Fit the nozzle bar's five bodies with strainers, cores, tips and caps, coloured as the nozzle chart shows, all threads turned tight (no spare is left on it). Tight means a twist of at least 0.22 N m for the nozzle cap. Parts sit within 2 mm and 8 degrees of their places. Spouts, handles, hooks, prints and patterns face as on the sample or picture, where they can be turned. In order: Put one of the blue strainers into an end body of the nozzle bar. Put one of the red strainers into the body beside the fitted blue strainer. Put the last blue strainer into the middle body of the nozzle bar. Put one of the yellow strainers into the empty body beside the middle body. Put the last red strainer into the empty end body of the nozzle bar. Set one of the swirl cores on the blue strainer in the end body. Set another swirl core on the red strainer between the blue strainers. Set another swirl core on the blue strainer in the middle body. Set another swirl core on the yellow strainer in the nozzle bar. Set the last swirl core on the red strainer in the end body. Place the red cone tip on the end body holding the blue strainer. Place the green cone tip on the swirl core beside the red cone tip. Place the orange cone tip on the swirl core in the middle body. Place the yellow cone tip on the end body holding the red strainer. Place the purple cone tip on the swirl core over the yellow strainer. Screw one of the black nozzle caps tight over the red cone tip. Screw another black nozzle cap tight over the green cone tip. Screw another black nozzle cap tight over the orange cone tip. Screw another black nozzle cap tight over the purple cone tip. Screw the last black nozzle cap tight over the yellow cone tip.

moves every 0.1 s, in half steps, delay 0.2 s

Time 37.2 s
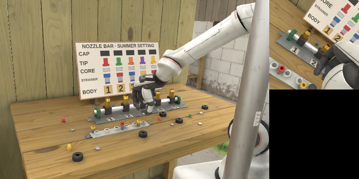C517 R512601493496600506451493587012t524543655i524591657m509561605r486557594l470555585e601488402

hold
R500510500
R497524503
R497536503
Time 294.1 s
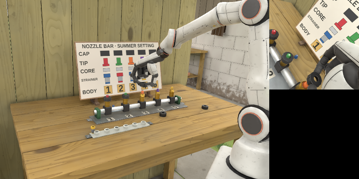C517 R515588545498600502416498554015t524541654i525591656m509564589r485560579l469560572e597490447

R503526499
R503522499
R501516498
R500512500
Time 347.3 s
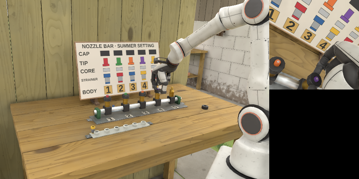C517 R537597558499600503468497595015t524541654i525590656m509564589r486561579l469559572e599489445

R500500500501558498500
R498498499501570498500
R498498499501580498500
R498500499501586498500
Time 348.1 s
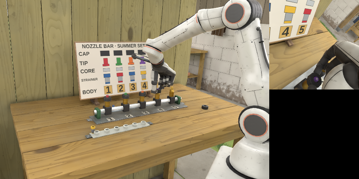C517 R537597557501600503568498573016t524540654i525590656m509564589r486561579l469559572e581497458

R496500498499578497500t502505498i501496498
R498500499496544498500t500501500i500499500
R500498500496514500500t500499500i500500499
Rt500497501i500501500
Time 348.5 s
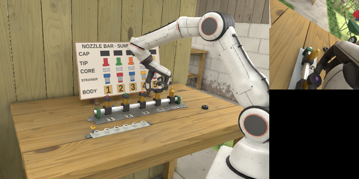C517 R537597557503600502597497525016t524541654i524591657m509564589r486561579l469559572e571506469

R501500498498486499500t500497500
R503500499501448498500t500497500i500502500
R504498500500418500500i500503500
R503494499502408501500
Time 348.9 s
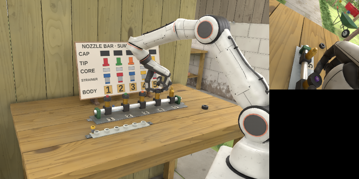C517 R536597557503600500596497528019t524538655i524593657m509564589r486561579l469559572e573505467

R502496501502408501500m500499505r500499502l500499502
R503498499501410503500m500498510r500497509l501497507
R503496499501410503500m500497511r500499507l500498506
R503494499503416503500m500499510r500499504l501498508
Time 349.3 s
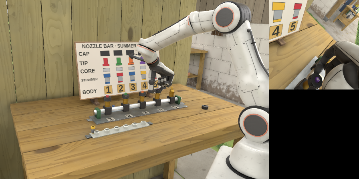C517 R537597558503600502563497578022t523537654i524596657m509564590r486561580l469559572e583496456

R503496499503426503500r500500503l501499505
R503498499501436503500m500501504l501499505
R502496501501446503500r500500503
R504496502501454503500r500500503l500500502
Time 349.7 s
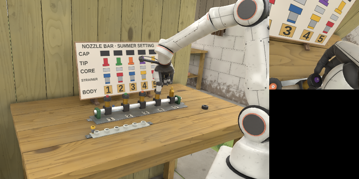C517 R536597558501600502500498600021t523536654i524596657m509562604r486558588l470556582e597490446

R503496499501460503500r500500503
R502498501501466503500
R502498501499468502500r500499502
R502498501499470502500
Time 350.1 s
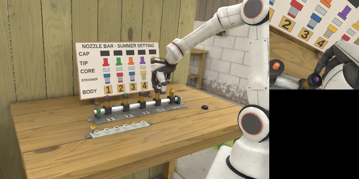C517 R536597558500600503469497595022t523536654i524596657m509562605r486558591l469555584e599489445

R502498501499470502500
R502498501499468502500r500499501
R500498500499468502500
R500498500499464502500
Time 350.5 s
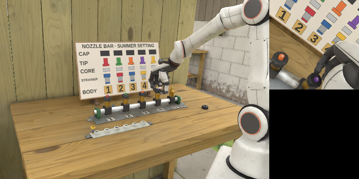C517 R537597558499600503445498584022t523536654i524596657m509562605r486557593l469555584e600490447

R500498500499460502500
R500498500499456502500
R500498500499450502500
R499498502499444502500
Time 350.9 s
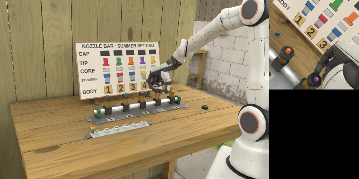C517 R537597558499600502427498568022t523536654i524596657m509562605r486557594l469555584e600491450

R499498502498434504500
R498498499497422503500
R498500499497416501500
R500500500498412499500
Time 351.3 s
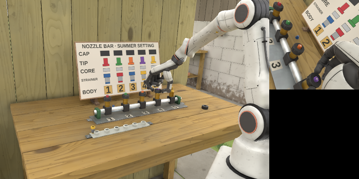C517 R536597558498600502403497524022t523536654i524596657m509562605r486557594l469555584e598496465

R500500500496410500500t501504500i500496500
R499500497496410500500t501505500i500495500
R499500497496416498500i501495500
R499500497496448498500t500498500i500499499
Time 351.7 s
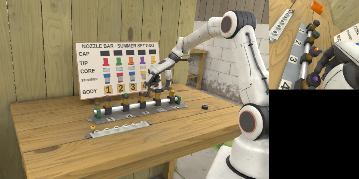C517 R536597558497600500410497457019t524538654i524594657m509562605r486557594l469555584e592508483

R499500497496488498500t500501499i501497498m500500499r500501499
R503498497496534498500t500504498i501494497m500500495r500500496l501501497
R503498499498570499500t500507498i501492497l501501496
R505496498500588500500t501506498m500500495r500500496
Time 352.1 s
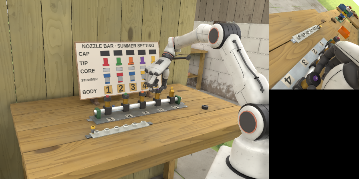C517 R535597558497600499427497432017t524539654i525593656m509562605r486557594l469555584e589513489

R505496498502592501500t501508498i501492498m500500496r500500496l501501496
R503496497502592501500m500500496r500500496
R504496495504590502500m500500496r499500496l501501497
R504496495504586502500m500500496r499501496l500501497
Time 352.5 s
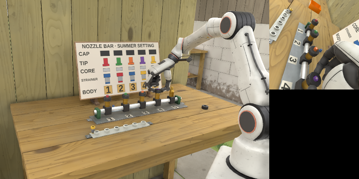C517 R536598558498600498401498485015t524540654i525590656m509562598r486557589l470557580e596501475

R502498494504576500500m500500496r500501496l500501497
R502498494504566500500t502508497m500500496r500501496l500501497
R502498494504556500500m500501496r500501497l500501497
R502498496503546499500
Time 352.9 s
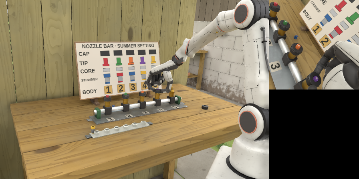C517 R537597559498600500412498547015t523540654i525590656m509562593r486557584l470558576e599493457

R500498496503542499500m500501498r499502498
R500498496503538499500
R500498496503534499500
R499498497501532498500r500502499
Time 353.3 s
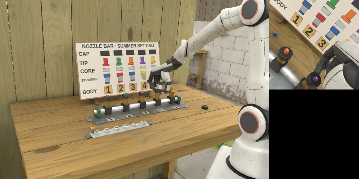C517 R537597558498600502435497576015t523540654i525590656m509563589r486559581l469559573e600490449

R499498497501530498500
R499498497501530498500
R497498497503532499500
R499498497501536498500
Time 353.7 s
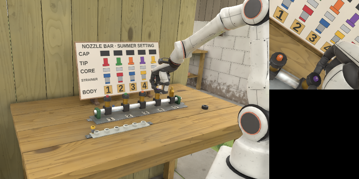C517 R537597558498600502458497591015t523540654i525590656m509564589r486561580l469559573e600489445

R497498497501538498500
R496498498501544498500
R496498498501554498500
R496498498501562498500
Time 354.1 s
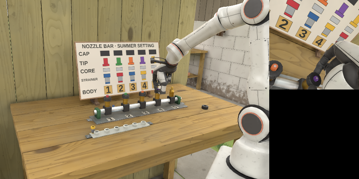C517 R537597558499600502484497599015t523541654i525590656m509564589r486561579l469559572e598490445

R496498498501572498500
R496498498501582498500
R496498498499588497500
R496498498499592497500t504508498
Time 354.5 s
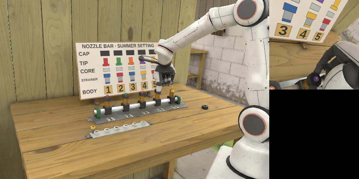C517 R537597557499600503526498597015t523540654i525590656m509564589r486561579l469559572e593491448

R494498499499592497500
R494498499499590497500
R496498500497586497500t503506498i501494497
R496498500496558498500t501502499i501497499
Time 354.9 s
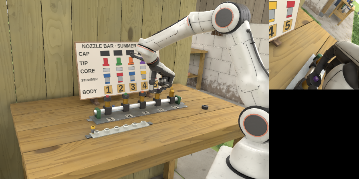C517 R537597557501600503581497559015t523540654i525590657m509564589r486561579l469559572e579499460

R497498503498524499500t499499500i500500499
R499498502t499498500i500500499
Rt500497500i500501499
Rt500497500i500501500
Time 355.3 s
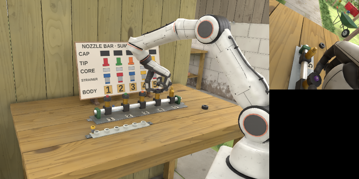C517 R537597557503600501598497519016t523540654i525592657m509564589r486561579l469559572e570508470

Rt500496500i500502500
Rt500498500i500502500
hold
R503498497i500502500m500499503r500499502l500499502
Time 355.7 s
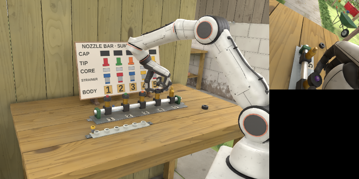C517 R536597557503600501598497519022t523536654i524595657m509564589r486561579l469559572e570508471

Ri500501500m500499508l500499504
Rt501501500m500497510r500497508l500498505
R503498499m500499510r500498506l501498508
Rm499500508l501498506
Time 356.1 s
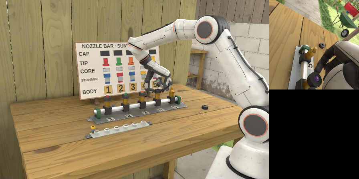C517 R537597557503600501598497519022t523536654i524597657m509562596r486559583l469558576e570508471

Rm499501506r500500503l500500504
R503498499500482500500r500500503l500500503
R503498499500446500500l501500502
R503496499500418500500r500500503
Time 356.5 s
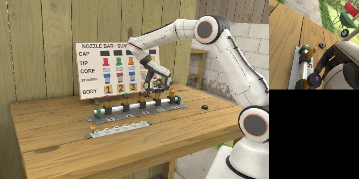C517 R537597557503600501598497521021t524537654i524597657m508562604r486558588l469556582e570508471

R503496499502408501500r500500503l501499501
R503496499502408501500
R503496499501408503500r500499502
R502496501501408503500
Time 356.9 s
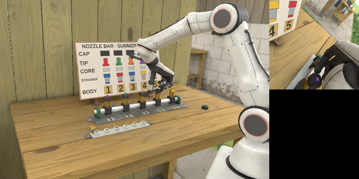C517 R537598557503600501569497572021t524537654i524597657m508562605r486558592l470556584e580498459

R503496499501416503500
R501496498501428503500
R502498501503436503500
R502498501503446503500
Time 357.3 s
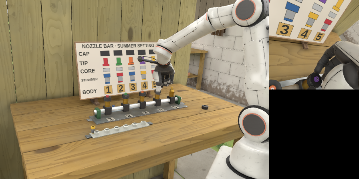C517 R537597557501600502505498600021t524537654i524597657m508562605r486557594l470555584e595490447

R503496499501456503500
R503496499501462503500
R502496501501466503500
R502498501499468502500
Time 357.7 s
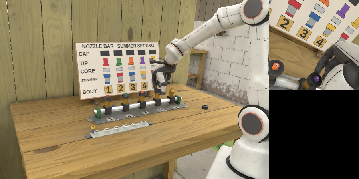C517 R537597557500600503472497596021t524537654i524597657m508562605r486557594l470555584e598489445

R502498501499470502500
R502498501499470502500
R500498500499468502500
R500498500499468502500
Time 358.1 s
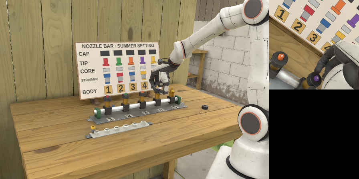C517 R537597558499600503447497585021t524537654i524597657m508562605r486557594l470555584e600490446

R500498500499464502500
R500498500499460502500
R497498501499454502500
R498498499499448502500
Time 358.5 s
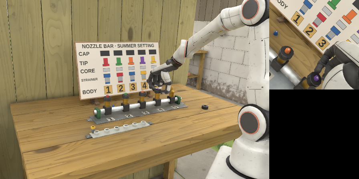C517 R537597558499600502429498571021t524537654i524597657m508562605r486557594l470555584e600490449

R500498500499444502500
R500498500499434502500
R497500501497422503500
R497500501497414501500
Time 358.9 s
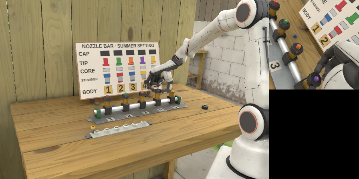C517 R537597558498600502405498530021t524537654i524597657m508562605r486557594l470555584e599494460

R500500500497412501500
R499500497496410500500t500504500i500495500
R499500497496408498500t500505500
R497500497496418498500i500495500
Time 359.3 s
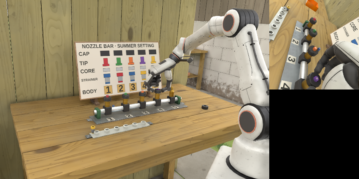C517 R536597558497600501404497473021t524537654i524597657m508562605r486557594l470555584e596501474

R499500497494452498500t500499500i500500499
R501500498494492498500t500500499i501497498r500500499l500500499
R502500496496538498500t500503498i501494497m501500496r500500496l501501497
R503498499500572500500t501506498i501491497l501501496
